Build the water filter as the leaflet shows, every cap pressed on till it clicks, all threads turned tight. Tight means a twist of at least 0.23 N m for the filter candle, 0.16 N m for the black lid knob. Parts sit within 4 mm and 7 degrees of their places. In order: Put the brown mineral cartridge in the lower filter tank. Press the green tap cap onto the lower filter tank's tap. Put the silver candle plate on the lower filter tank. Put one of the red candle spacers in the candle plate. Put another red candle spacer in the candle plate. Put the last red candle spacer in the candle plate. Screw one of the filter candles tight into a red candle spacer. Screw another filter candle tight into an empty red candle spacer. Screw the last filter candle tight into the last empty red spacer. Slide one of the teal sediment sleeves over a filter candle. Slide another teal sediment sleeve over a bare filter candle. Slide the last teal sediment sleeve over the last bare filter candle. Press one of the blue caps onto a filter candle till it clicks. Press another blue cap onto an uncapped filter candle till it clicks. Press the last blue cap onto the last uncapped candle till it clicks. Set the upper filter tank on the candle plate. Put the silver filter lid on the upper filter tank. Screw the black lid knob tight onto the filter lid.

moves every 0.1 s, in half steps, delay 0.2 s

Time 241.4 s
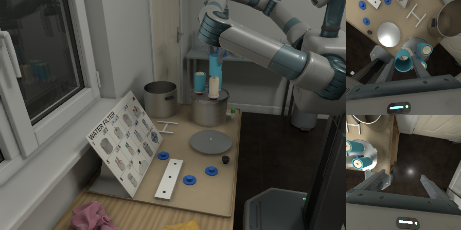C529 R567601663500600500526500596128e647559679 L549605573500600500446501584058e534550488

L503524513
L501516502
hold
hold
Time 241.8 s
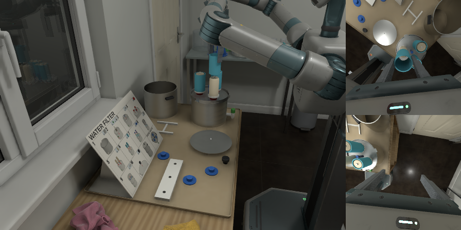C529 R567601663500600500526500596128e647558679 L549608580500600500445500584058e536551496

hold
hold
hold
hold
hold
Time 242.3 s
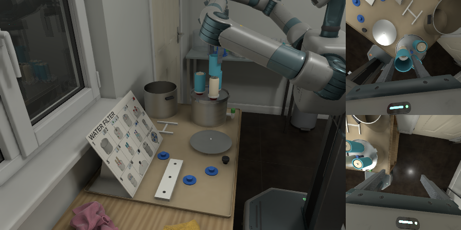C529 R567601663500600500526500596128e647559679 L549608580500600500446500584058e536551496

L502498496
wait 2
L502516493e498504501
L502534493
L502556493
L502570496
L500580497
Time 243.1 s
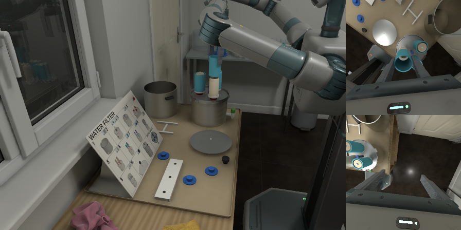C529 R567601663500600500526500596128e647559679 L549610579500600500445500584058e536552496

L502582496
L503578498
L503572498
L503560498
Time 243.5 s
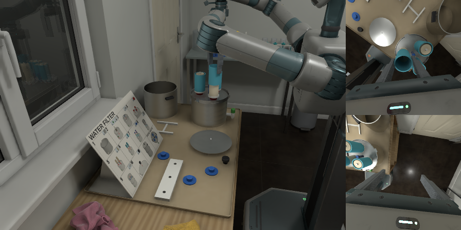C529 R567601663500600500526500596128e647559679 L549623579500600500446500584058e533558495

L500550497
L500534497
L500522497
hold
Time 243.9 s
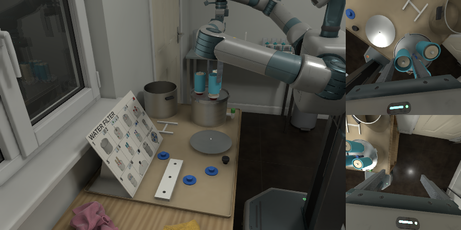C529 R567601663500600500526500596128e647559679 L549634580500600500445500584058e531565496

hold
hold
hold
L502500496500498500511
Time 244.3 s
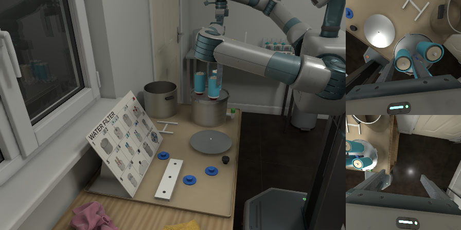C529 R567601663500600500526500596128e647559679 L549637579500600500446500584058e531567496

hold
hold
hold
L502490499
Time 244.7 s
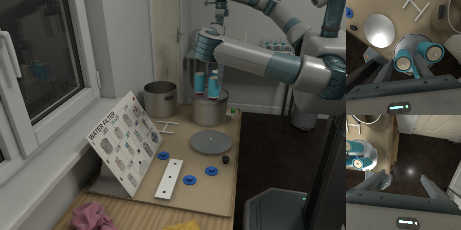C529 R567601663500600500526500596128e647559679 L549637579500600500445500583069e531567496

L502476499
L500454497
L498434491
L487432480
L469448463
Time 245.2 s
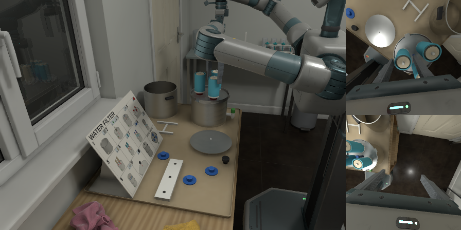C529 R567601663500600500526500596128e647559679 L549633579500600500445500583069e531565496

L451480442500500500473
L432512424
L422540411e472528411
L420558408
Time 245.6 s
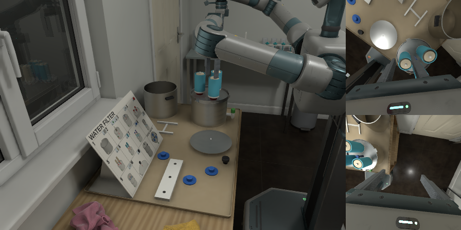C529 R567601663500600500526500596128e647559679 L543626573500600500445500583042e531561490

L420568408
L421572410
L421574410
L421574410
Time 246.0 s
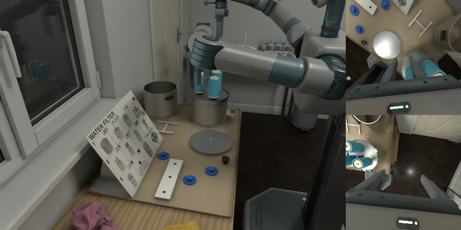C529 R567601663500600500526500596128e647559679 L530635559500600500445500583042e526566475

L421576410
L419576411
L420576412
L419574411
